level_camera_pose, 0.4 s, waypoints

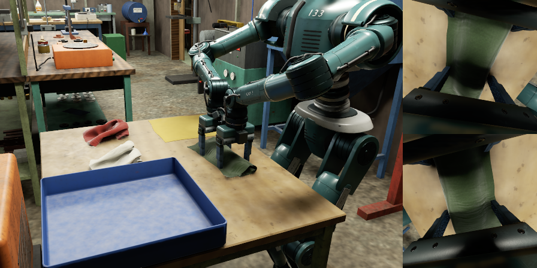R 57 505 1134, 0 100 1, -87 0 -49, 94. L 109 505 1038, -1 100 -1, 89 1 46, 88. Base. Camera 518, 1 37 93, 100 -2 0
R514626534500600501413500451094 L527626510499600499589501546088 B500500500

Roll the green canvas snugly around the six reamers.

R512626533500600501413501451094 L526627509499600500588501547088
